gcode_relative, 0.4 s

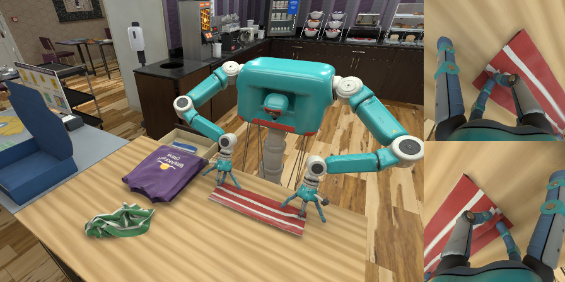R 420 -133 826, 34 0 -94, -94 -1 -34, 14, tips 0 -14 122, 96 0 108, 0 13 122, -96 0 109. L 410 243 825, 34 0 -94, 94 6 34, 0, tips 0 6 123, 85 0 117, 0 -6 123, -77 0 121. Base. Camera 1112 249 1590, -71 -44 -55, -51 86 -2

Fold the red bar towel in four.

T1 G91 G1 X1.9 Y0.0 Z1.7 A0.0 B0.0 C0.0 S26.7
T1 M100 (thumb) 0.0 4.2 -0.1
T1 M100 (middle) 0.0 -2.9 -0.3
T2 G91 G1 X1.5 Y-0.1 Z0.3 A0.0 B0.0 C0.0 S28.9
T2 M100 (thumb) 0.0 27.6 10.0
T2 M100 (index) 7.1 0.0 -6.6
T2 M100 (middle) 0.0 -35.8 15.9
T2 M100 (ring) -11.6 0.0 -8.2
